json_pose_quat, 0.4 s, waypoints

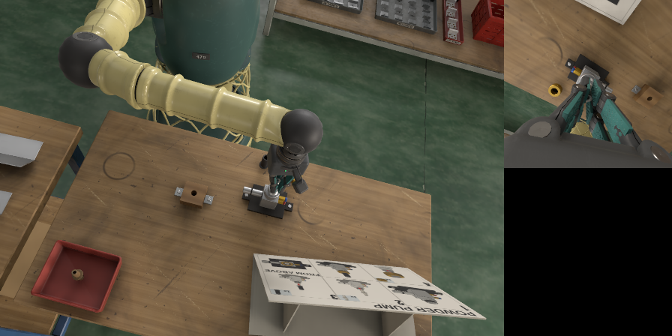R 727 220 139, 0 0 -100, 5 -100 0, 6. Base. Camera 1119 47 964, -45 12 -88, -1 99 14
{"arm": {"position": [0.727, 0.220, 0.139], "rotation": [0.001, -1.000, -0.023, 0.002], "gripper": 0.006}, "base": [0.000, 0.000, 0.000]}

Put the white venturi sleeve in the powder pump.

{"arm": {"position": [0.727, 0.220, 0.123], "rotation": [0.000, -1.000, -0.023, -0.001], "gripper": 0.000}, "base": [0.000, 0.000, 0.001]}
